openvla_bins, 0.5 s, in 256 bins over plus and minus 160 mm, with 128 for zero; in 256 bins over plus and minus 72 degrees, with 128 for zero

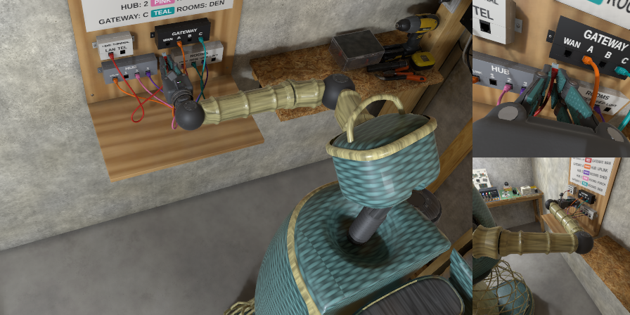R -221 -293 1579, -37 -74 56, 92 -24 30, 12. Base. Camera 2260, 12 -56 -82

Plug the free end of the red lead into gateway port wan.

130 127 126 125 129 126 0 128 128 128
